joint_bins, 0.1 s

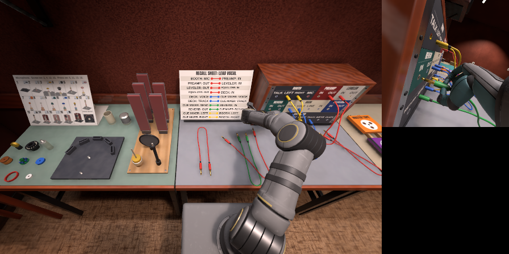R joints 39 56 36 84 63 -73 -25, 595 -293 132, 46 -48 -75, -17 -87 46, 2, tips 13 27 90, 16 47 92, 5 38 52. Torso joints 560. Base. Head 0 49. Camera 18 158 709, 66 0 -75, 0 -100 0

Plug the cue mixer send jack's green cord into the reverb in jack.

127 129 128 126 128 128 127 0 128 128 128 128 128 128 128 128 128 128 128 128 128 128 128
